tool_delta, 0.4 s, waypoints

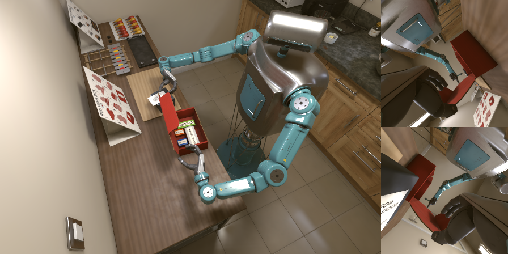R -152 831 811, -39 11 -91, 90 -14 -40, 48, tips 15 15 124, 21 78 126, 4 78 125. L -35 846 420, -82 11 56, -54 14 -83, 49, tips 15 -15 124, 21 -79 125, 4 -79 125. Base. Camera 1897, -1 83 56, 100 1 0

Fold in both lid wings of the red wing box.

R500497546500500500484t500508500i500490500m500491500 L500502546500500500484t500493500i500508500m500511500 B500500500
